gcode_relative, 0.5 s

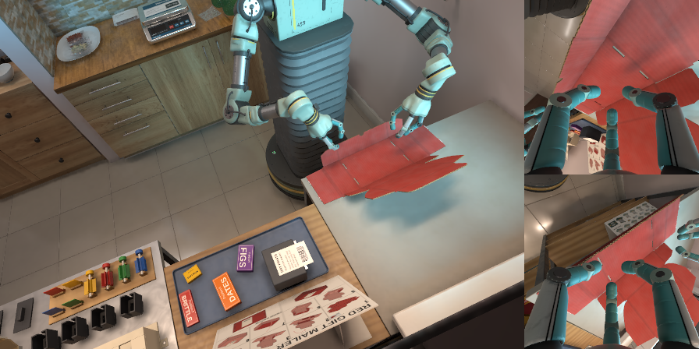R 477 -93 899, 21 50 -84, 72 50 48, 34, tips 0 -26 147, 21 13 146, -21 12 146. L 542 140 889, 6 -41 -91, 31 87 -37, 38, tips 0 26 147, 23 -14 147, -24 -13 147. Base. Camera 1121 -488 1802, -57 8 -82, 36 92 -16

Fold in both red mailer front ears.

T1 G91 G1 X5.3 Y-45.4 Z-7.0 A-3.1 B12.9 C-15.5 S35.5
T2 G91 G1 X-22.5 Y41.3 Z16.4 A1.8 B16.4 C38.4 S36.2
T2 M100 (index) -1.1 1.1 0.0
